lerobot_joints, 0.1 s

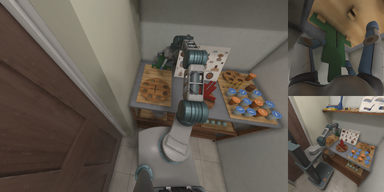R joints 30 -23 52 55 -24 46 -61, 825 -49 140, 43 23 -87, 18 92 34, 90, tips 0 -54 157, 112 0 148, 0 55 157, -112 0 148. Torso joints 593. Base. Camera 10 161 732, 54 -1 -84, -2 -100 0
{"j1.pos": 29.8, "j2.pos": -23.4, "j3.pos": 52.5, "j4.pos": 54.5, "j5.pos": -23.5, "j6.pos": 45.6, "j7.pos": -60.5, "grip.pos": 56, "thumb_x.pos": 0.0, "thumb_y.pos": -54.0, "thumb_z.pos": 157.0, "index_x.pos": 112.3, "index_y.pos": 0.0, "index_z.pos": 147.6, "middle_x.pos": 0.0, "middle_y.pos": 54.8, "middle_z.pos": 157.4, "ring_x.pos": -112.2, "ring_y.pos": 0.0, "ring_z.pos": 147.7, "t1.pos": 592.8, "forward.pos": 0.0, "left.pos": 0.0, "turn_left.pos": 0.0}

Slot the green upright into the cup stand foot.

{"j1.pos": 29.7, "j2.pos": -23.2, "j3.pos": 52.0, "j4.pos": 54.4, "j5.pos": -23.8, "j6.pos": 46.1, "j7.pos": -60.0, "grip.pos": 47, "thumb_x.pos": 0.0, "thumb_y.pos": -38.2, "thumb_z.pos": 154.5, "index_x.pos": 105.2, "index_y.pos": 0.0, "index_z.pos": 152.7, "middle_x.pos": 0.0, "middle_y.pos": 29.1, "middle_z.pos": 152.6, "ring_x.pos": -105.2, "ring_y.pos": 0.0, "ring_z.pos": 152.7, "t1.pos": 592.9, "forward.pos": 0.1, "left.pos": 0.0, "turn_left.pos": 0.0}
